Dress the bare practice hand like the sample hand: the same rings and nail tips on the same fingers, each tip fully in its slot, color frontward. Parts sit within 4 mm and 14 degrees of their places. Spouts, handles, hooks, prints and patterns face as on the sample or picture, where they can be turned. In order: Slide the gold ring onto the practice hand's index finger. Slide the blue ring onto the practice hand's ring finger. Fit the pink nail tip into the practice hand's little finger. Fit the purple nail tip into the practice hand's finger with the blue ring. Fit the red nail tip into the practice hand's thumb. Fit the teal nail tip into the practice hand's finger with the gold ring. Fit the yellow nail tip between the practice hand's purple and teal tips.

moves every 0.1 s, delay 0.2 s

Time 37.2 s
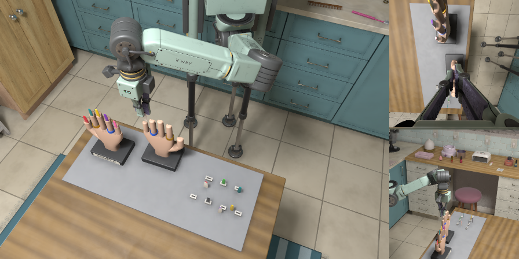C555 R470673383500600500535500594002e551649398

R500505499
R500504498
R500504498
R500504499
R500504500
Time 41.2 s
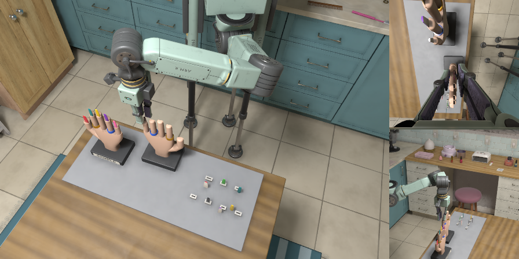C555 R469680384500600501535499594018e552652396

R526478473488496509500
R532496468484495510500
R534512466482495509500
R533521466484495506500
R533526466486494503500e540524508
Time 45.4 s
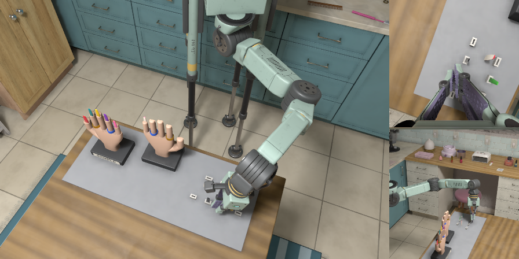C555 R525718329474597500502500600002e589683401

R489465512491502496500
R483463520484503493500e511482509
R479463525480503492500
R476464527478504491500
R474466529480504492500
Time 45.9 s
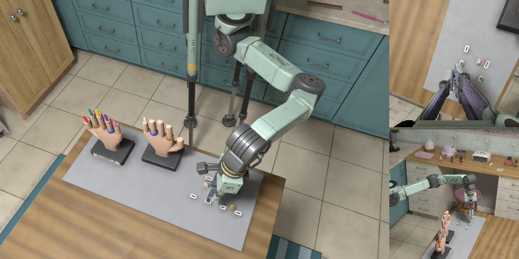C555 R521704334480597488505513599002e591676403

R474468530485504495500
R474470530494506499500
R472470532502507501500
R473472532510507503500
R473473532516508504500
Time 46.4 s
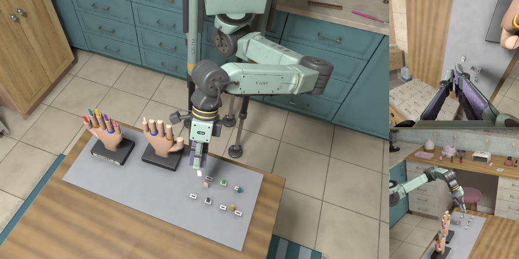C555 R507685351488591459516542589002e592662408

R475476531520508504500
R477479528521508504500
R479482524518507503500
R482484522515506503500e482487497
R485487518511504502500e488486501
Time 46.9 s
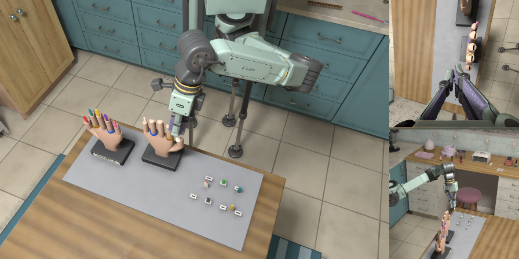C555 R494671368478597488527517595002e580656403

R488489515508503501500
R491493511504502501500
R493495508502501500500
R496497504501501500500
R499499501
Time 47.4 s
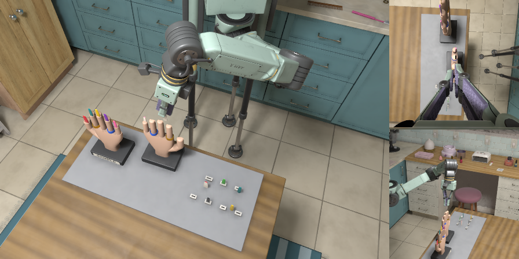C555 R486664377476597508534500594002e572651402

hold
hold
R493502503
R486505506
R483508506499500500500
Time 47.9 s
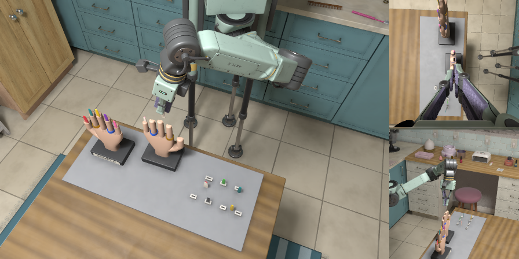C555 R485664378476597510535500594002e571651401

R485508506
R489509505
R493511503
R496510501
R499508500
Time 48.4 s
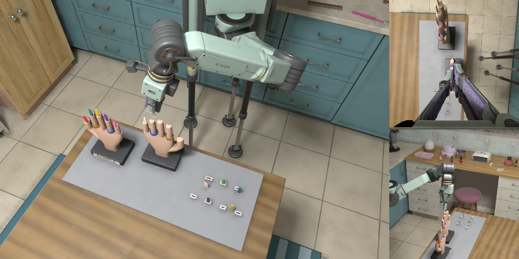C555 R478667381476597509535500594002e568651400

R500505499
R500504498
R500503499
R500504500
R500504500
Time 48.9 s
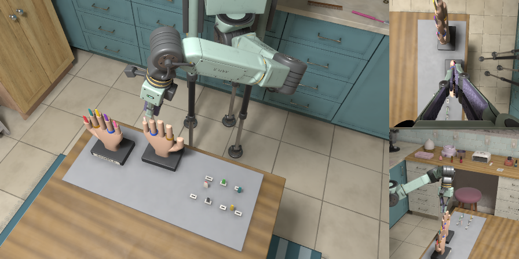C555 R477671381475597509535500594002e568653399

R500504500
hold
hold
R500508500
R500512500
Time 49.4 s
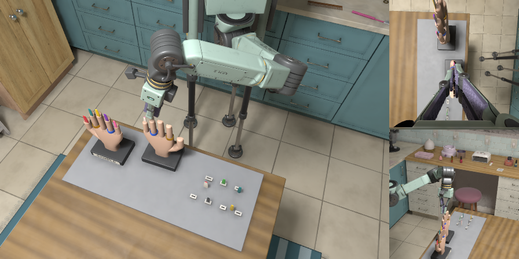C555 R477673381475596509535501594002e569654399

R500511500
hold
R500505499
R500502499
R500501499
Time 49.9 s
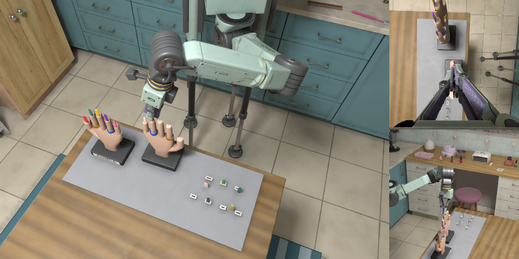C555 R477674382475596508535501594002e570655399

hold
hold
R500507500
R500511500
R500512499
R500510499
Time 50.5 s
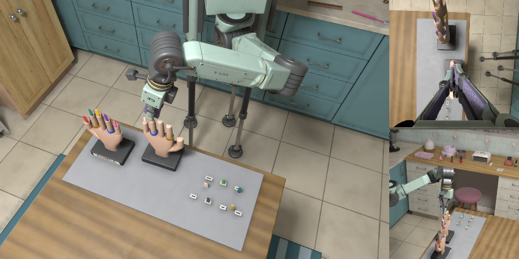C555 R477674382475596508535501594002e569655399

R500506499
R500501499
R500500499
hold
hold
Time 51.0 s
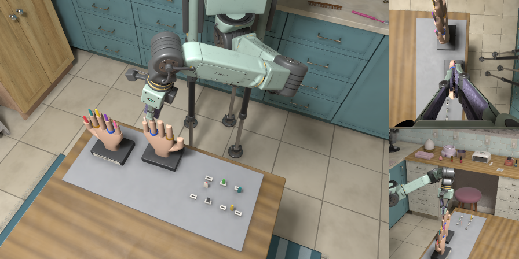C555 R477674381475596509535500594002e569655399

R500500500500500500512
hold
hold
hold
hold
hold
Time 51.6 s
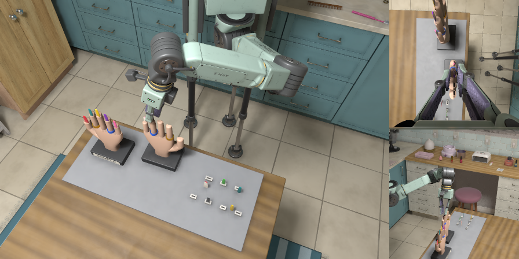C555 R477674381475596509535500594018e569655399

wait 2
R508490497500491498500
R516481494500481497500
R525482491497469497500
R532490487493460498500
R534498486491457500500e532489522
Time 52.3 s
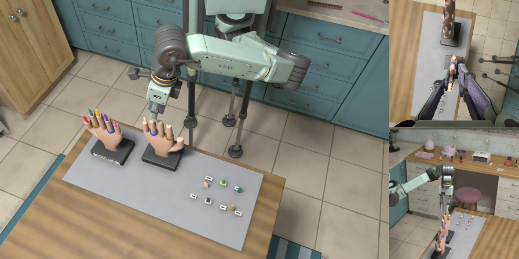C555 R481669380477597504516500599018e571651401

R532503485490457502500e530497519
R530511482490456505500e528508513
R527517482491457508500e526512511
R523522482494457512500e523510511
R520526482497457514500e518519503
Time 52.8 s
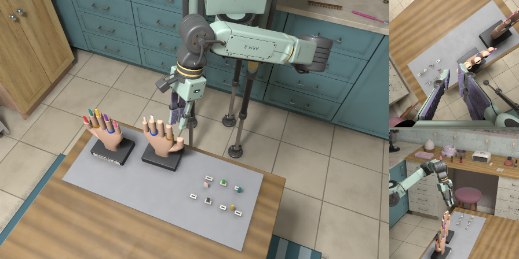C555 R498671371483594470439514578018e587646412

R518528483503458514500e512523497
R516530483508459515500e507517497
R514530484512459514500
R512530485515460512500
R510529486517461509500
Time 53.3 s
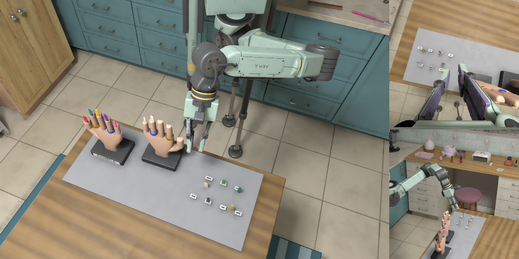C555 R509686361488592463401491508018e596656413

R511530486519459506500
R510528487518460503500
R509527488516462501500e485500490
R508524489512467499500e487499492
R508520490508473498500
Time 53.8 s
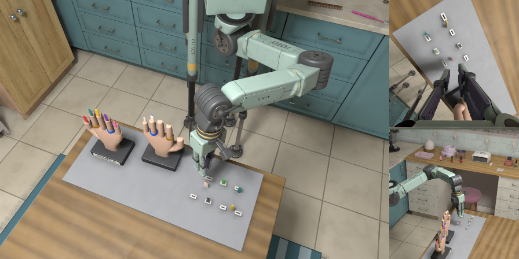C555 R514702354496599489425490435018e592659409

R506515493504481498500
R504511495501488499500
R502505497500494500500
R500501499500498500500
hold
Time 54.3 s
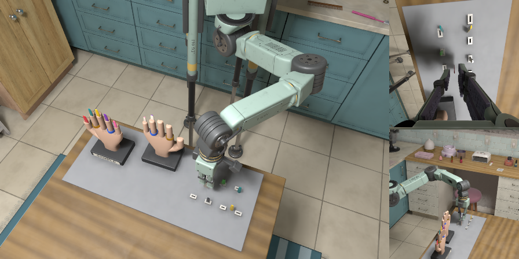C555 R517711349500600500456500410018e587660406

R500500500
R500501500
R500507500500502500500
R500512500500503500500
R500513500500503500500
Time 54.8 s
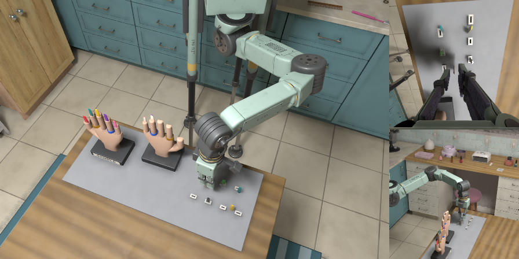C555 R517711349500600500457500410018e587660405

R500512500
R500509500
R500506500
R500503500
hold
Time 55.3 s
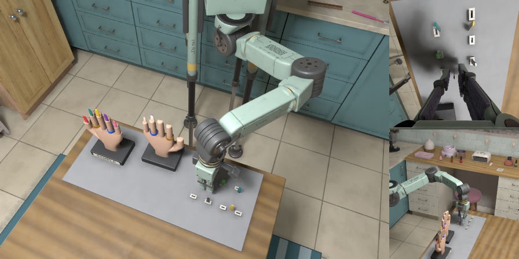C555 R517718349500600500453500412018e588663405

hold
R500500500500500500482
hold
hold
hold
hold
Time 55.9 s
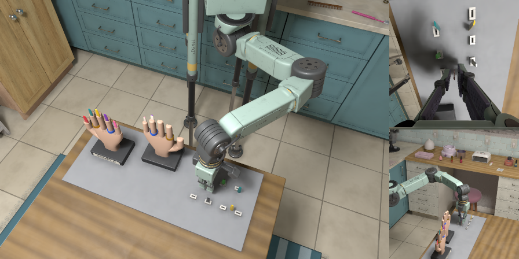C555 R517718349500600500453500412012e588663405

hold
R500498500
R499486501499500500500
R496473504497500501500
R489463510489498503500
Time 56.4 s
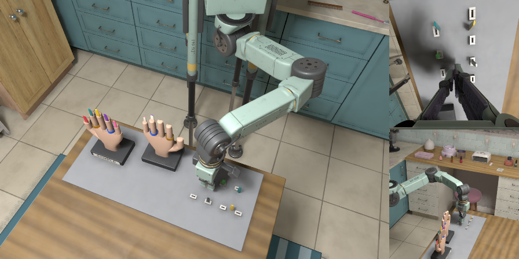C555 R517718349500600500453500412002e588663405

R482460515481496505500e515480519
R479460519481496506500e513493512
R478462520487496506500e505496505
R478467520499496503500
R480470519509497500500
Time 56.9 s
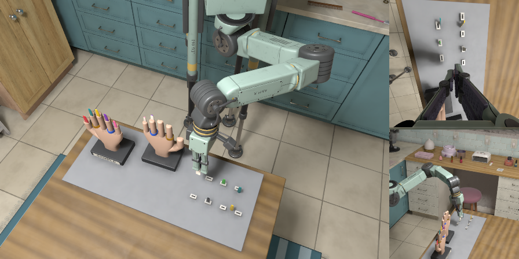C555 R511699355494597476458476412002e593655411

R483473517514498497500
R485476515516497496500
R487481513514497496500
R490485511510498496500
R493488508505499498500
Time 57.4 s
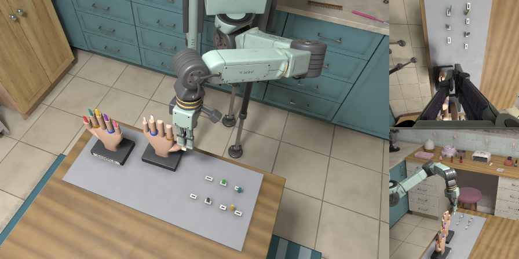C555 R501683365496599489463489408002e582647408

R495491505503500499500
R497496503
hold
R500500500
hold
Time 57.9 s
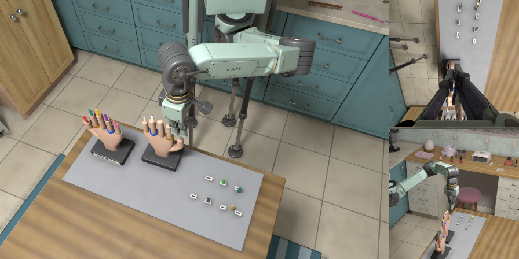C555 R497677369500600500465500406002e574643406

R500501501
R502505506500499500500
R504509511
R504512510
R502513507
R501511503
